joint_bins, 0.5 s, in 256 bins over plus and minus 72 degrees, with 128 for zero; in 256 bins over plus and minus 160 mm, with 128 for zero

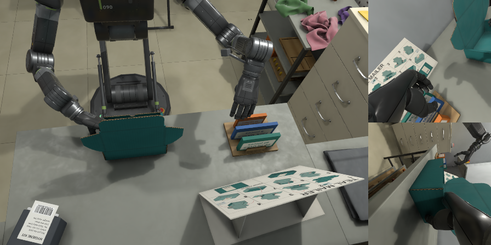R joints 31 23 -23 97 57 -56 -80, 576 -106 830, 70 9 -71, 1 99 13, 6, tips 16 48 123, 21 68 125, 4 70 125, -12 73 121, -28 77 109. L joints 51 43 -8 88 58 -91 -13, 564 377 972, 5 -2 -100, -92 39 -5, 30, tips 15 -24 125, 21 -69 125, 4 -69 126, -13 -70 122, -28 -72 109. Torso joints 255. Base. Camera 1074 31 1800, -49 16 -86, 16 98 9

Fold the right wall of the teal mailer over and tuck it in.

128 128 128 128 128 128 128 0 128 128 128 128 128 128 128 128 128 128 128 128 128 128 128 148 124 121 84 107 146 128 79 128 128 128 128 128 128 128 128 128 128 128 128 128 128 128 128 128 128 128
